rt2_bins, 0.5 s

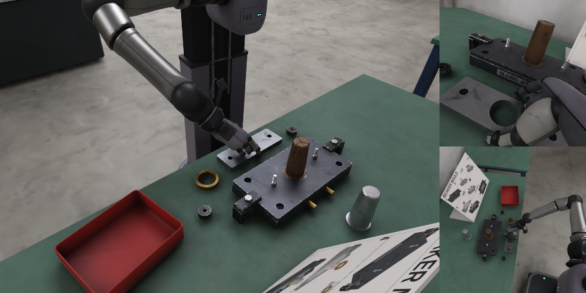R 445 -224 13, -8 56 -82, 99 14 0, 39, tips 14 4 105, 14 73 106, 6 38 53, -9 36 47. Base. Camera 923 -602 515, -66 40 -64, 52 86 1

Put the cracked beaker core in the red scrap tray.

0 136 127 158 129 128 125 101 127 123 128 127 134 128 128 126 134 128 127 133 128 128 128
